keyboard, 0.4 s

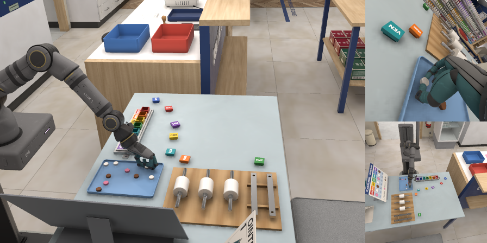R -168 840 1080, 0 100 0, 90 0 -44, 6, tips 15 25 90, 15 51 91, 5 37 56. Base. Camera 1682, -3 51 86, 100 5 0

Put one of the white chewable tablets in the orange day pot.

> a2 r56 w14 x6 middle 0 0 -1
